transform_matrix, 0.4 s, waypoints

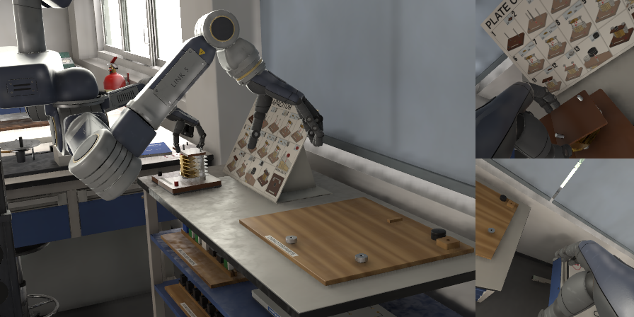R 400 -490 360, 0 0 -100, 97 -26 0, 96, tips 15 -12 123, 21 106 124, 4 106 125, -13 107 122, -28 104 102. L 560 542 124, 0 -1 -100, -100 -6 0, 58, tips 14 -8 124, 25 -81 126, 6 -81 125, -10 -42 57, -22 -41 52. Base. Camera -169 -1663 651, 37 90 -24, 92 -39 -5
right matrix: 0.258 0.966 -0.001 0.400 0.966 -0.258 -0.003 -0.490 -0.003 0.000 -1.000 0.360; gripper: 0.096; thumb: 0.015 -0.012 0.123; index: 0.021 0.106 0.124; middle: 0.004 0.106 0.125; ring: -0.013 0.107 0.122; little: -0.028 0.104 0.102
left matrix: 0.058 -0.998 -0.003 0.560 -0.998 -0.058 -0.012 0.542 0.012 0.004 -1.000 0.124; gripper: 0.058; thumb: 0.014 -0.008 0.124; index: 0.025 -0.081 0.126; middle: 0.006 -0.081 0.125; ring: -0.010 -0.042 0.057; little: -0.022 -0.041 0.052
base: 0.000 0.000 0.000

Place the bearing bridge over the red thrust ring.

right matrix: 0.258 0.966 -0.001 0.401 0.966 -0.258 -0.003 -0.490 -0.003 0.000 -1.000 0.360
left matrix: 0.056 -0.998 -0.010 0.560 -0.998 -0.056 -0.012 0.539 0.012 0.011 -1.000 0.123; gripper: 0.043; thumb: 0.014 -0.017 0.124; index: 0.024 -0.078 0.125; middle: 0.006 -0.078 0.124; ring: -0.010 -0.043 0.057; little: -0.021 -0.041 0.052
